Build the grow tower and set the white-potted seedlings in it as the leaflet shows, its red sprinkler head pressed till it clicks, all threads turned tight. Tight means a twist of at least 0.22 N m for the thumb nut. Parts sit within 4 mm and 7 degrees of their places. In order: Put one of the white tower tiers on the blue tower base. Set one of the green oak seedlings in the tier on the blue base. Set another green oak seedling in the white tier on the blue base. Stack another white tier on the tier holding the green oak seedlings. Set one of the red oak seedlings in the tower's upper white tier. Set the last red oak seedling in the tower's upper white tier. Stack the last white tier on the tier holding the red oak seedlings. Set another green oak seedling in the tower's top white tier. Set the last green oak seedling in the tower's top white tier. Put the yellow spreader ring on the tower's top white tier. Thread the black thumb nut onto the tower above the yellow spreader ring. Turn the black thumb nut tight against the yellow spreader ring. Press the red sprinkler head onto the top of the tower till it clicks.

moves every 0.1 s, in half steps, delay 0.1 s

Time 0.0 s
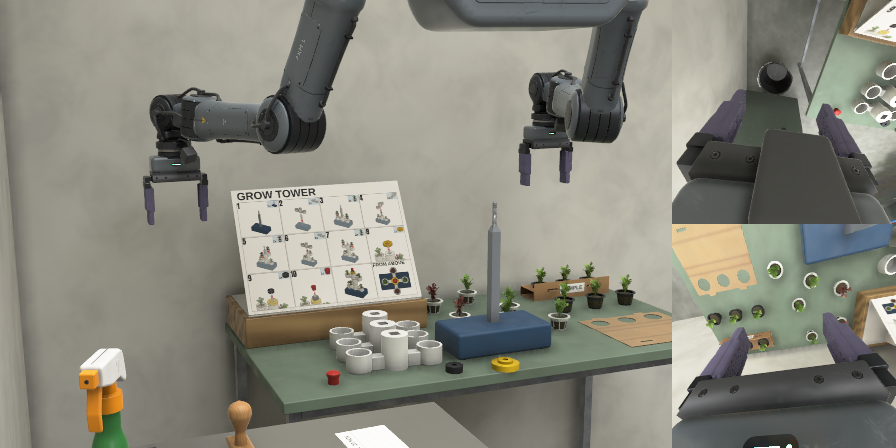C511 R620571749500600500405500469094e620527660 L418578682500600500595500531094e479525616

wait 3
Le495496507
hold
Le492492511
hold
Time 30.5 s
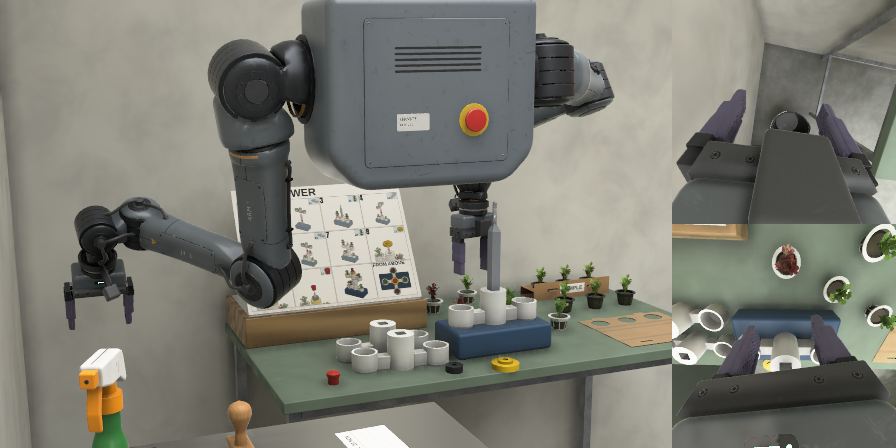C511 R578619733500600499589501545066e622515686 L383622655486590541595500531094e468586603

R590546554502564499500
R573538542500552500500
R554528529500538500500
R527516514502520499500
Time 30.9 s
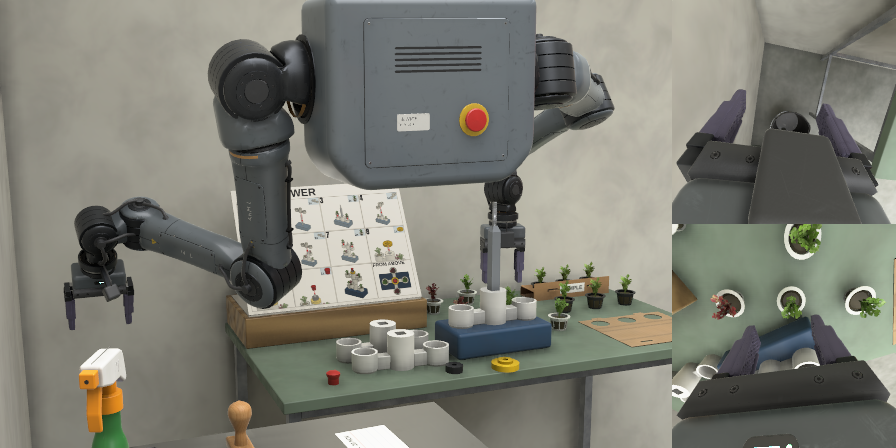C511 R596628743500600499600500502066e622522685 L383622655486590541595500531094e468586603

hold
hold
hold
R500534500
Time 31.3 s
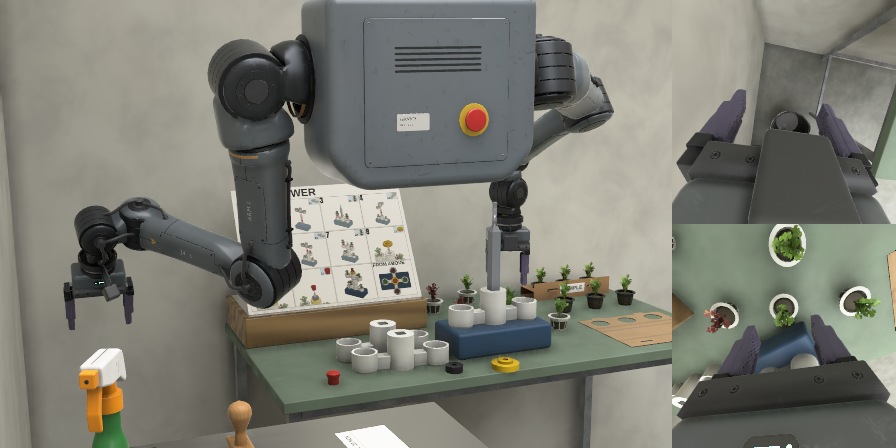C511 R598630744500600500600500496066e622523685 L383622655486590541595500531094e468586603

R500568500
R498578499
R498566501500498500500
R500550500
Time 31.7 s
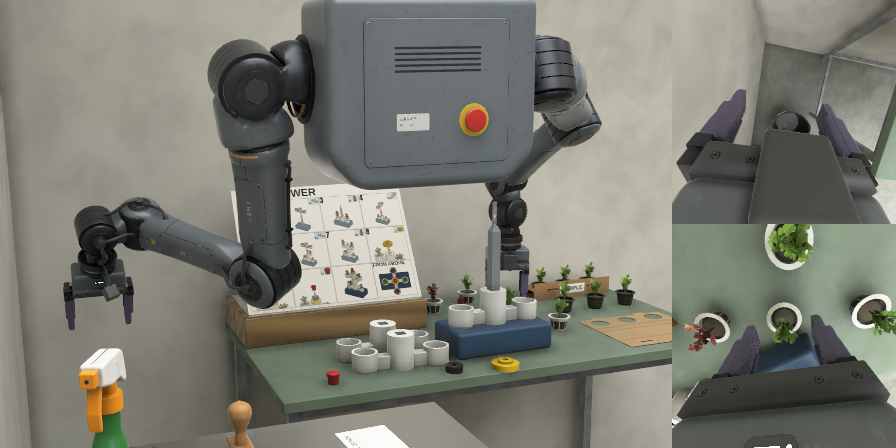C511 R598643744500600500600500496066e616530686 L383622655486590541595500531094e468586603

R502536501
R502520501
hold
hold
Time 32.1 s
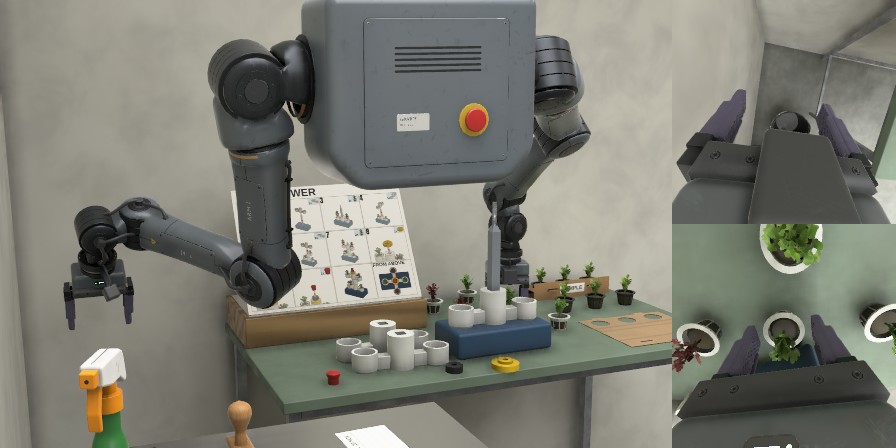C511 R598650744500600500600500497066e611535686 L383622655486590541595500531094e468586603

R500500500500500500486
hold
hold
hold
hold
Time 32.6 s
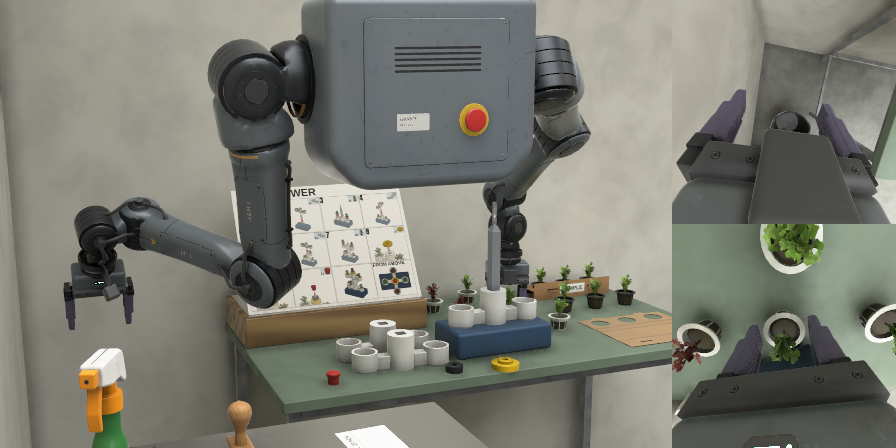C511 R598650744500600500600500497053e611535686 L383622655486590541595500531094e468586603

hold
hold
hold
hold
R500500500500500500497
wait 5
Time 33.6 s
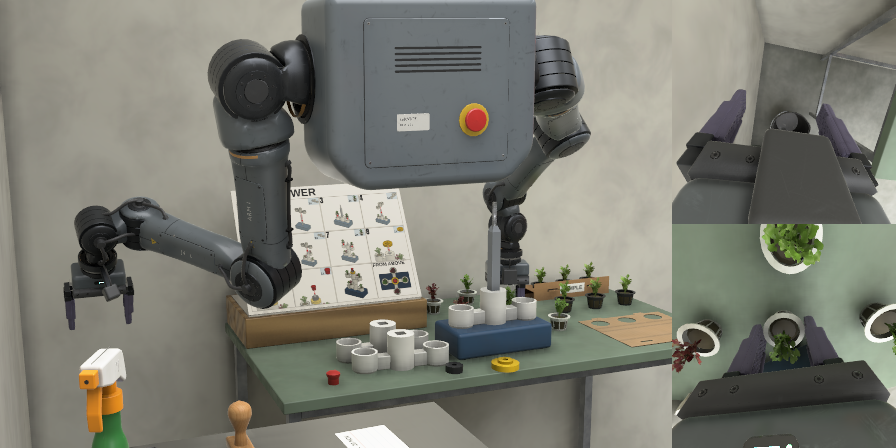C511 R598650744500600500600500497049e611535686 L383622655486590541595500531094e468586603

hold
R500500500500500500497
hold
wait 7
R501464498500504500500
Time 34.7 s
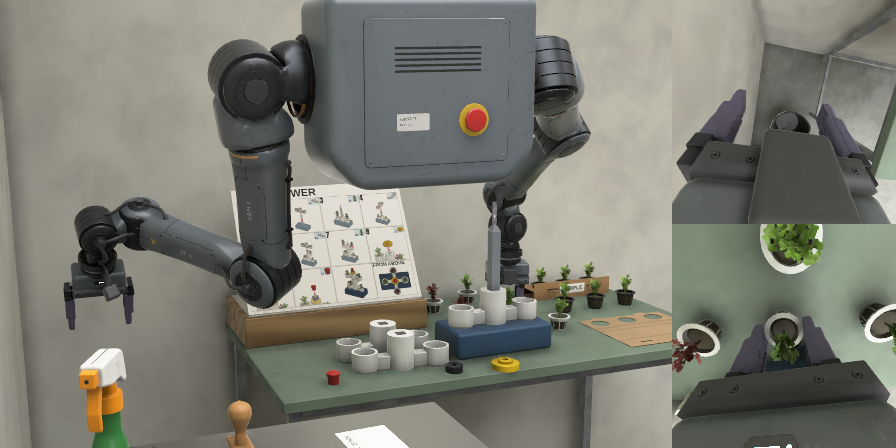C511 R598650744500600500600500497047e611535686 L383622655486590541595500531094e468586603

R501428496500510500500
R503410488500530500500
R504412472500550500500
R506418452500560500500
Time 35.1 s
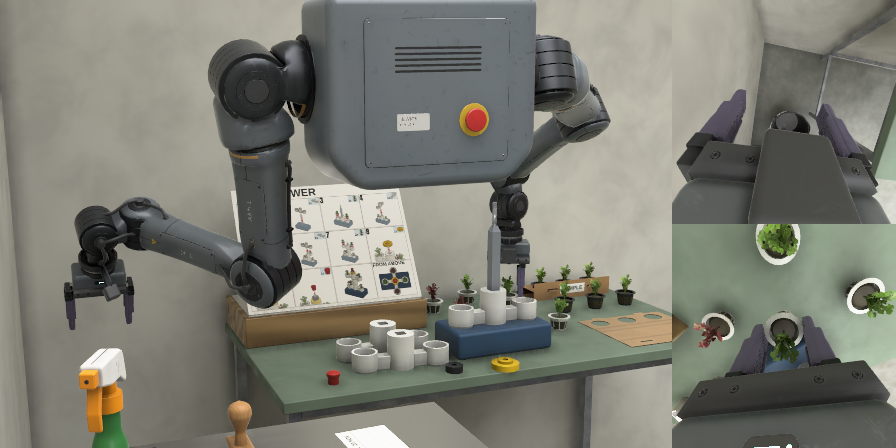C511 R598634742500600500598500481047e620528685 L383622656487590541595500531094e468586603

R510424436500562500500
R513444420499562502500
R513468412498560501500
R511496422498550501500
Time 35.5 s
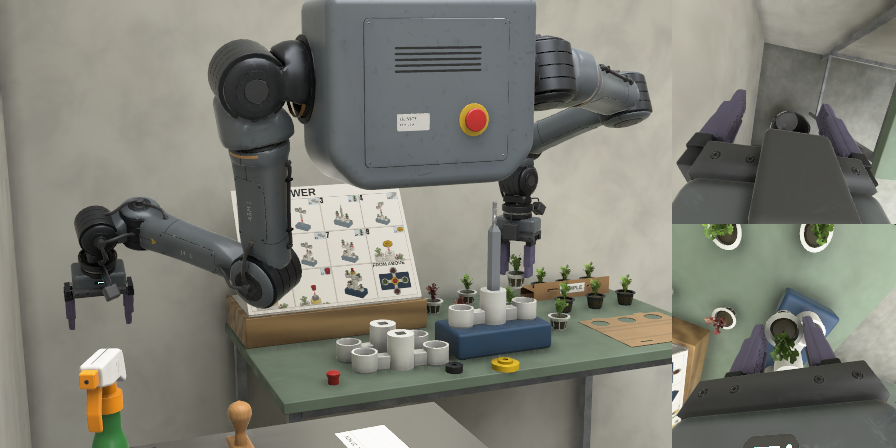C511 R601620727500600501579500439047e638520675 L383622655487590541595500531094e468586603

R507512440498536499500
R504510466500520500500
hold
hold
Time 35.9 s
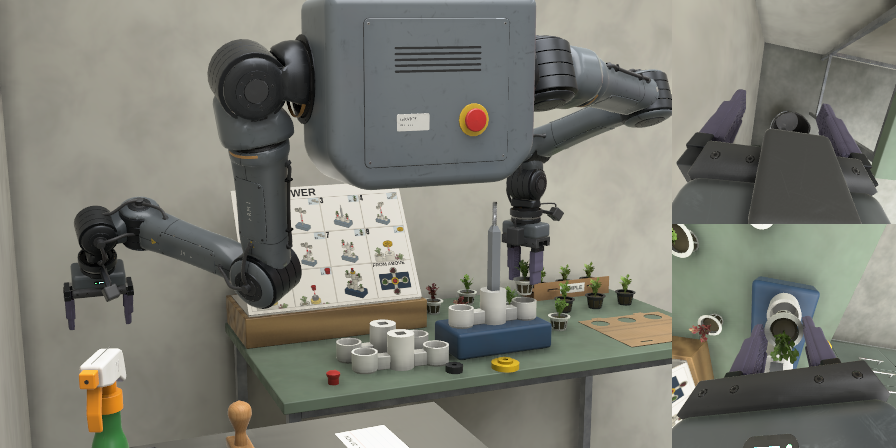C511 R602621716500600501563500422047e646520667 L383622655487590541595500531094e468586603

hold
hold
R498524499
R498544499
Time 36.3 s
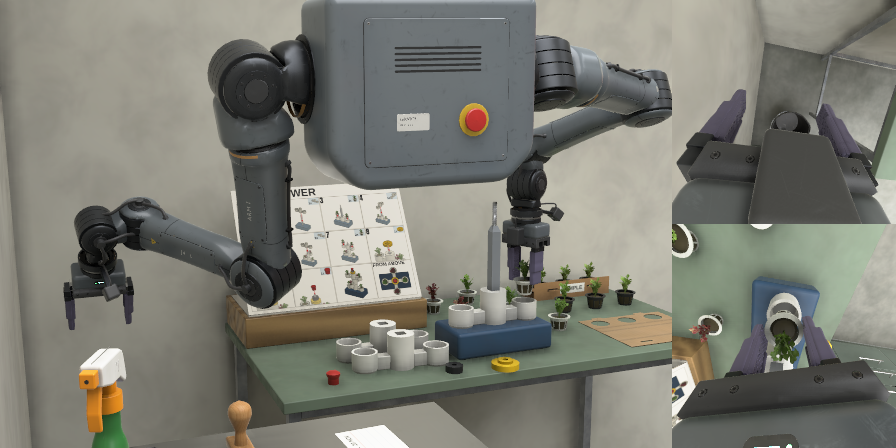C511 R602623717500600500563500422047e645520668 L383622655487590541595500531094e468586603

R499544498e486512513
R500532500
R501520502500500500500
R502514501498500499519
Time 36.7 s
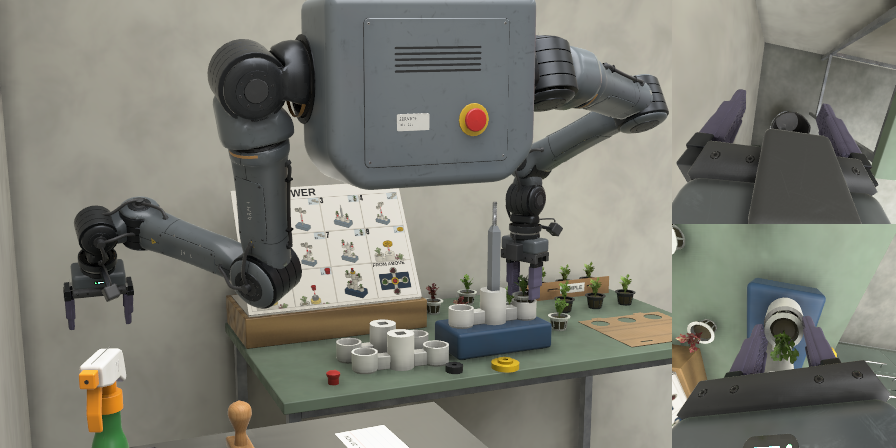C511 R602630717500600500563500422047e643522669 L383622655486590541595500531094e468586603

hold
R500502500
hold
hold
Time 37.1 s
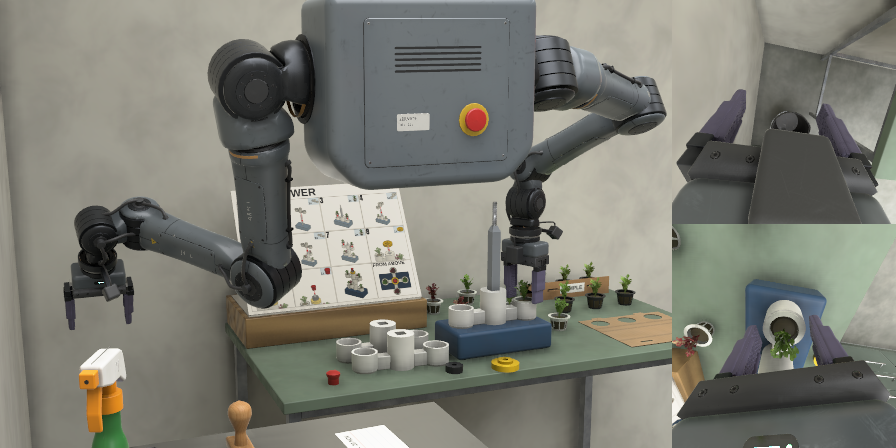C511 R602631717500600499563499422066e642523670 L383622655486590541595500531094e468586603

hold
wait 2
R500460500
R500422506500498500500
R503418538500492500500
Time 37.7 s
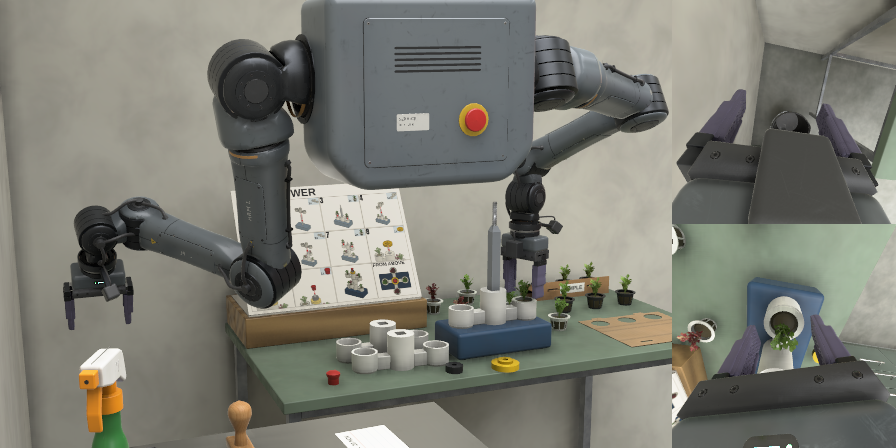C511 R602626717500600500563499423066e643522669 L383622655486590541595500531094e468586603

R499440568500482500500
R484486583500466500500
R469528583500454500500
R462552564500456500500
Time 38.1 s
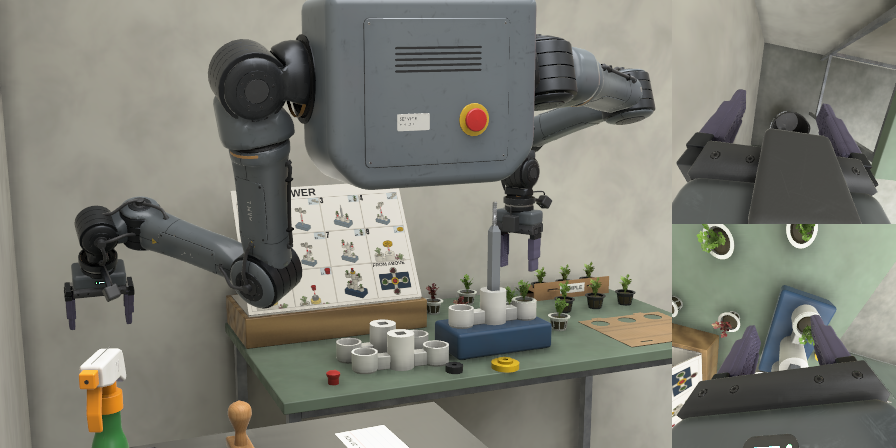C511 R600618731500600500577500436066e639519674 L383622655486590541595500531094e468586603

R466552544500464500500
R481534522500480500500
hold
hold
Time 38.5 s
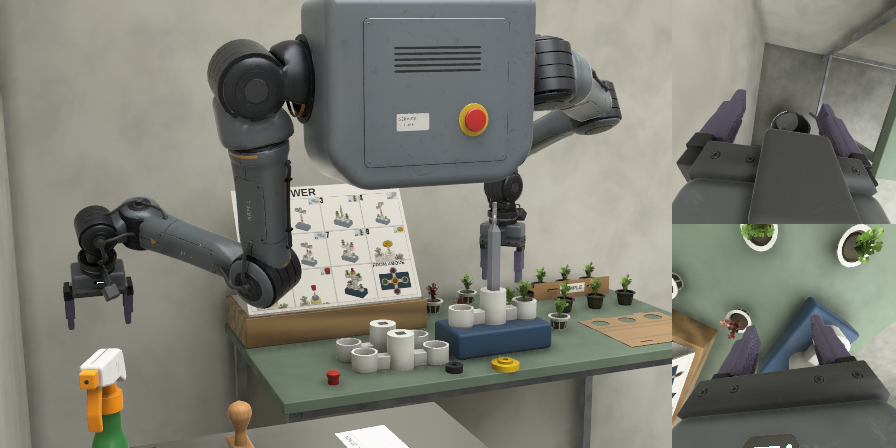C511 R594626739500600499589500454066e626524683 L383621655486590541595500531094e468586603

hold
B501499500
B508495500
B520487500
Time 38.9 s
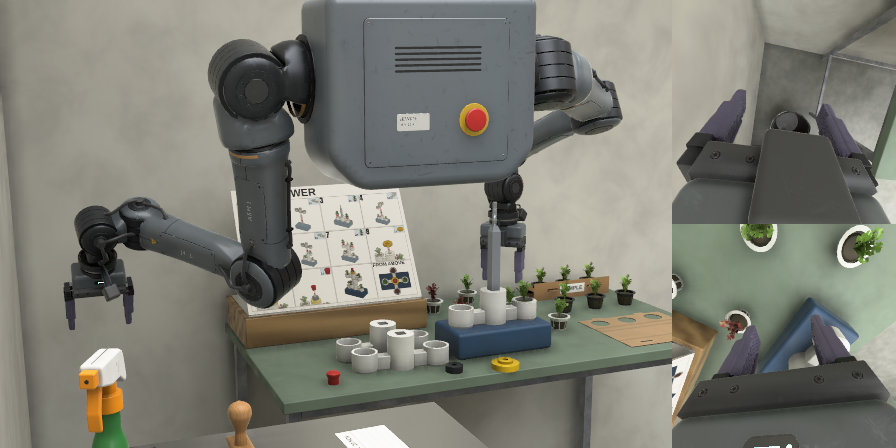C511 R594626739500600499589500454066e626524683 L383622655486590541595500531094e468586604

B532479500
B540473500
B543472501
R500500500500498500500 B540474501
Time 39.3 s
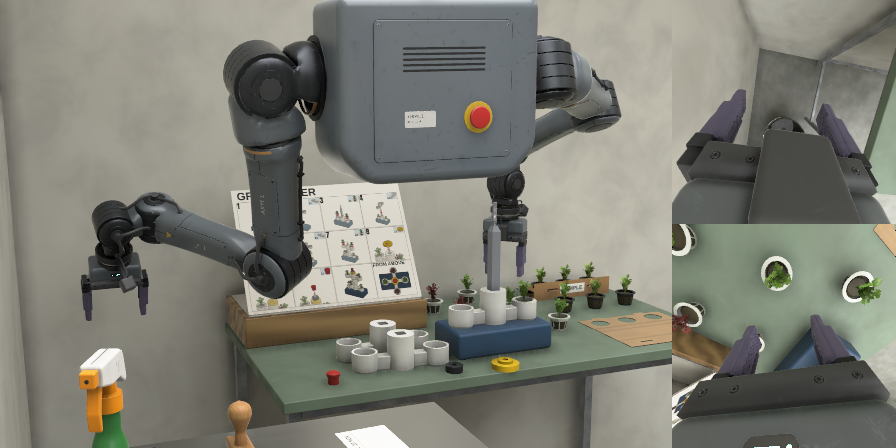C511 R599626757500600500589500454066e630524697 L388622673487590541595500531094e472586618

B532479500
B519487500
hold
hold
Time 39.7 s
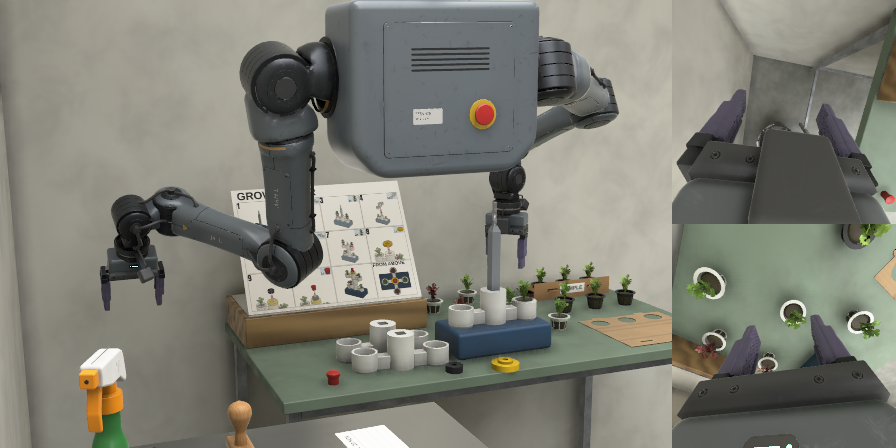C511 R603625772500600500589500455066e635524714 L392622687487590541595500531094e476586634

hold
hold
hold
hold
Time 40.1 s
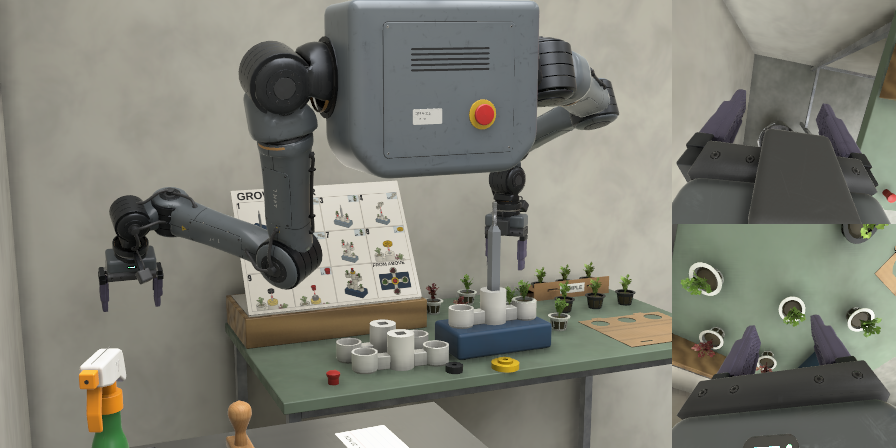C511 R602626770500600500589500455066e635524713 L392622686486590541595500531094e476586634

hold
R505514483500490500500
R511526470500482500500
R509520476500486500500
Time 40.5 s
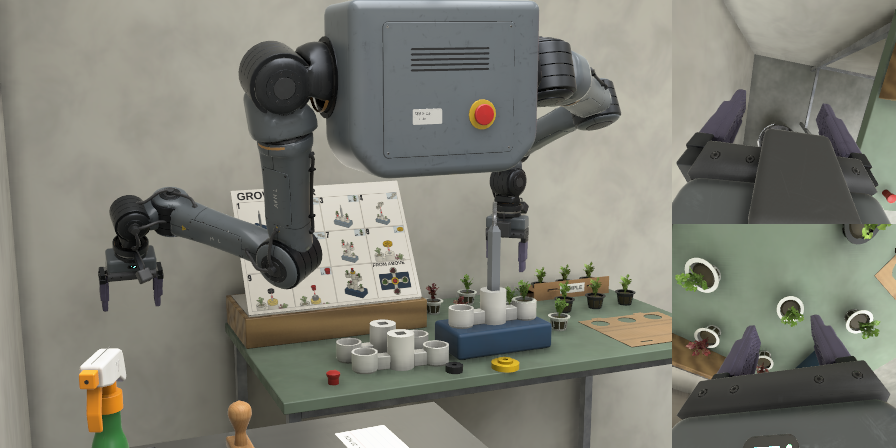C511 R603628768500600499591500459066e635524713 L392621686486590541595500531094e476586634

R502506492
hold
hold
R500534500500502500500
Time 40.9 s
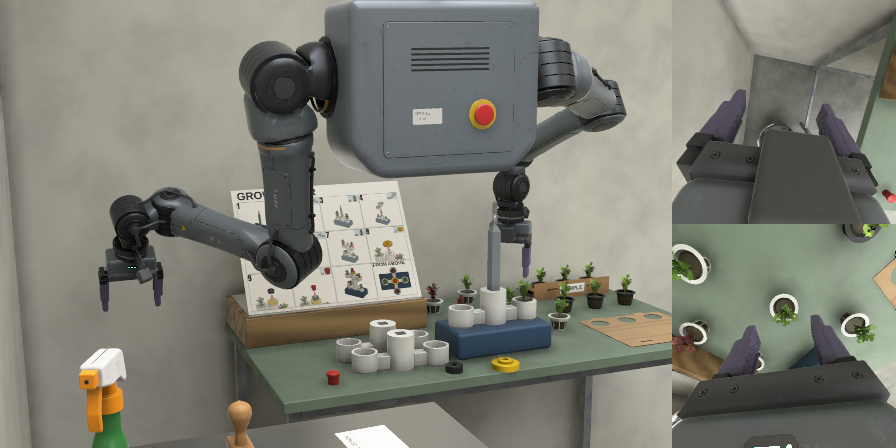C511 R604630766500600500593500463066e638525711 L392622686486590541595500531094e476586634

R499568502
R498576499
R500566500
R502552501
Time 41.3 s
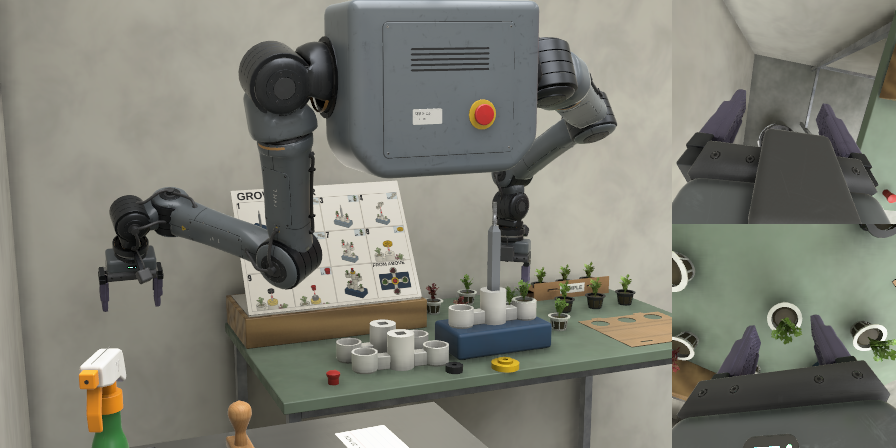C511 R604643766500600499593500462066e633531712 L391622686486590541595500531094e476586634

R500536500
R500518500
hold
hold
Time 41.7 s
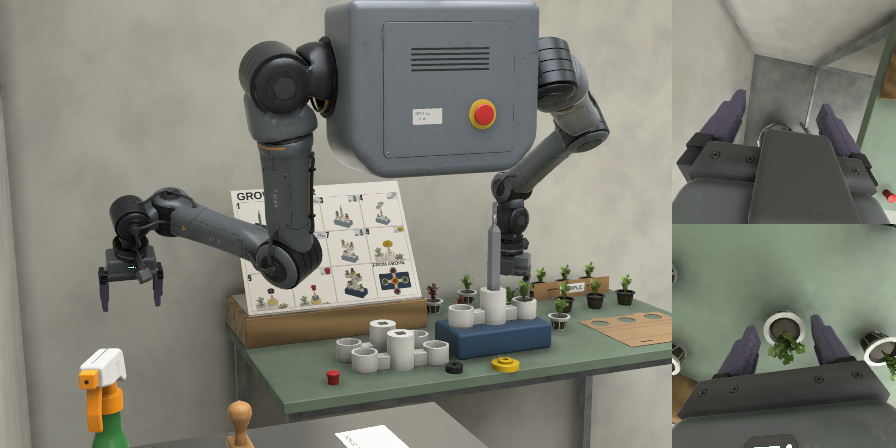C511 R604650766500600500593500462066e629536713 L392622686486590541595500531094e476586634

R500500500500500500487
hold
hold
hold
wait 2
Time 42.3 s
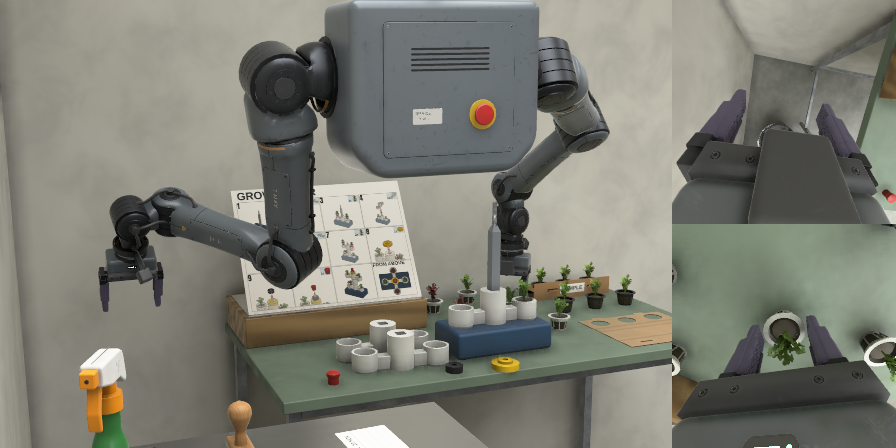C511 R604650766500600500593500462053e629536713 L392622686486590541595500531094e476586634

hold
hold
hold
R500498500500500500497
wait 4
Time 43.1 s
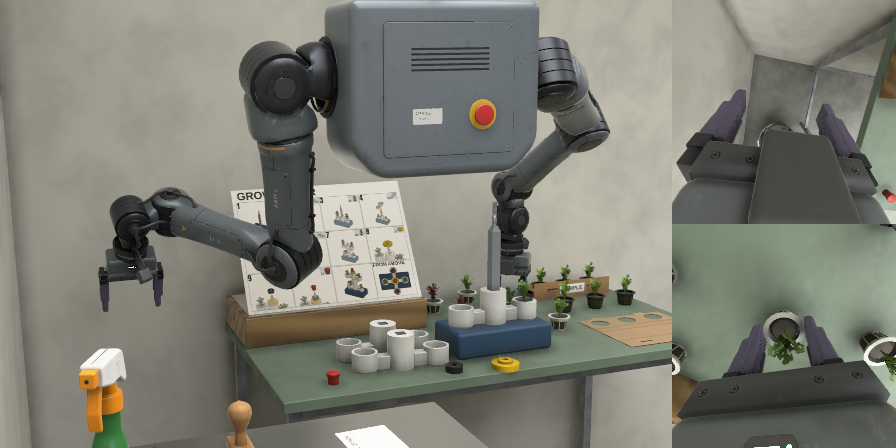C511 R604649766500600500593500462050e629535713 L392622686486590541595500531094e476586634

hold
R500502500500500500497
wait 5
R500500500
R500500500
hold
hold
R497468497500496500500
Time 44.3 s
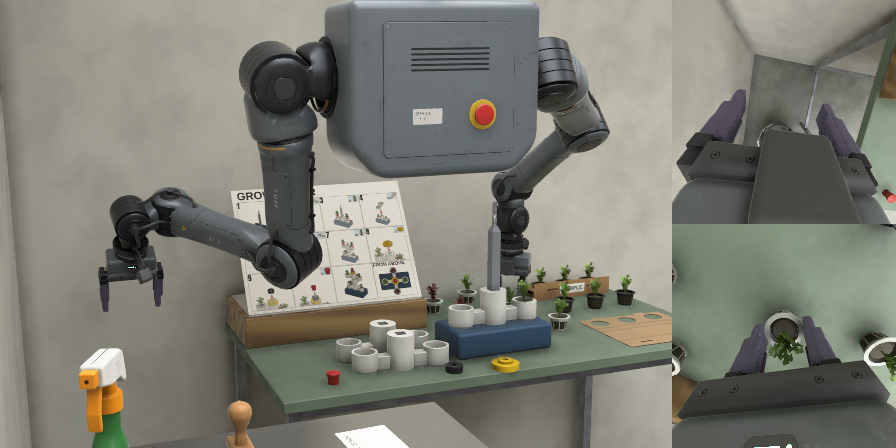C511 R604649766500600500593500462047e629536713 L392622686486590541595500531094e476586634

R490434493500488500500
R478422483502464501500
R462428468500442500500
R454436459498434499500
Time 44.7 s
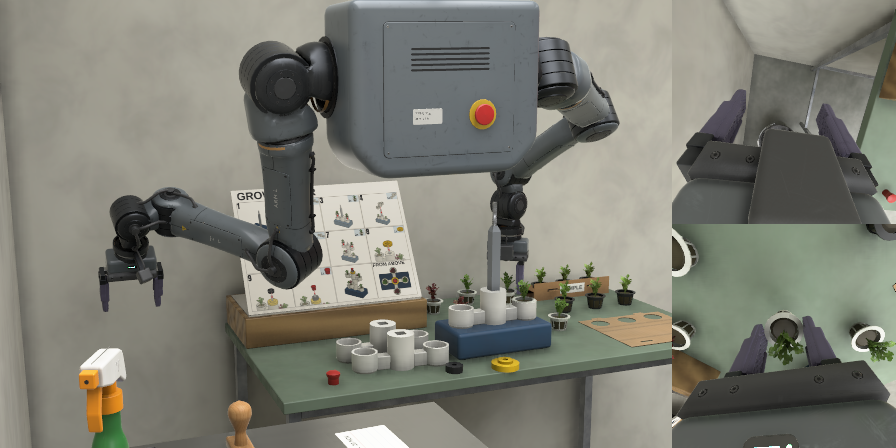C511 R601638764500600501597500475047e635529711 L392622686487590541595500531094e476586634

R452442459498430499500e512462502
R454448459500430500500
R451452456499430502500
R448460449498430499500
